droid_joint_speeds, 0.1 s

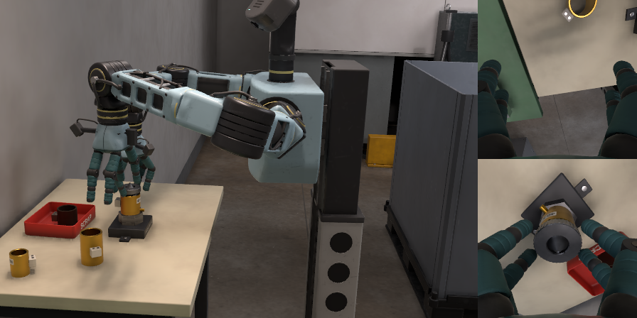R joints 96 0 -90 82 -85 91 -142, 418 89 967, 0 0 -100, 72 69 0, 49, tips 19 -33 131, 19 32 131, -19 33 131, -19 -32 131. L joints 137 73 -121 113 107 -98 112, 408 329 1052, 0 0 -100, -27 -96 0, 112, tips 19 66 131, 19 -66 131, -19 -67 131, -19 66 131. Torso joints 665. Base. Camera 178 1471 1450, -2 -96 -28, -100 1 3

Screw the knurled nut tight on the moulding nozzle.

[-0.02, 0.03, 0.00, 0.03, -0.02, -0.02, -0.18, 0.56, 0.000, 0.000, 0.000, 0.000, 0.000, 0.000, 0.000, 0.000, 0.000, 0.000, 0.000, 0.000, 0.00, 0.00, 0.00, 0.00, 0.00, 0.00, 0.00, 0.00, 0.000, 0.000, 0.000, 0.000, 0.000, 0.000, 0.000, 0.000, 0.000, 0.000, 0.000, 0.000, 0.000, 0.000, 0.000, 0.00]
